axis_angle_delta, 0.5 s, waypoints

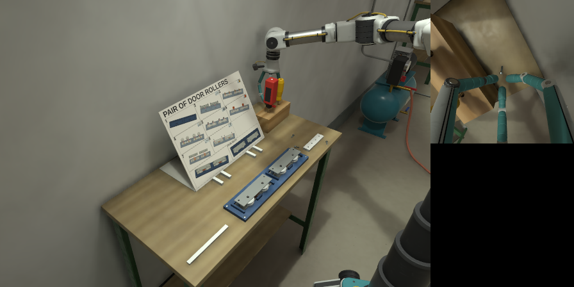R 538 -629 54, 2 10 -99, 2 -99 -10, 16, tips 0 -15 200, 13 7 199, -12 7 199. Base. Camera 490 732 801, 17 -78 -60, -98 -21 -1

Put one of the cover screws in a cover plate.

position: 0.8 0.9 -4.2; gripper: 1.6; index: 0.1 0.0 0.0; middle: 0.0 0.0 0.0
base: 0.0 0.0 0.0
